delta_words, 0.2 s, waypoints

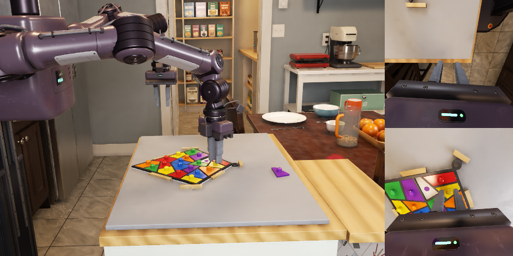R 60 399 1034, 0 100 -1, 56 -1 -83, 21. L -118 291 1335, 0 100 0, -100 0 7, 27. Base. Camera 443, -1 28 96, 100 2 0

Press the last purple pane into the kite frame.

R right 15 up 25 near 6 tipaway 1 cw 2 tipright 2 L right 0 B500500500
